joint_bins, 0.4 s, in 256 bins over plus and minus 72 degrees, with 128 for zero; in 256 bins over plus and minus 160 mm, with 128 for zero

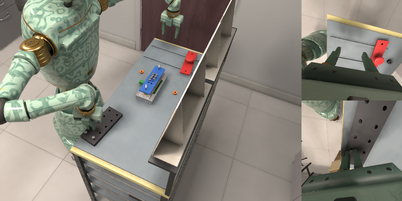R joints 104 78 -96 127 -125 106 -95, 394 -342 49, 0 0 -100, 93 36 0, 12. L joints 99 62 -75 106 140 -129 0, 484 332 129, -1 -1 -100, 100 -1 -1, 65. Torso joints 251. Base. Camera 845 -808 984, -23 59 -77, 91 41 4

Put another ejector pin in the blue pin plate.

134 124 133 133 131 138 129 20 128 128 128 128 128 128 128 152 128 128 128 128
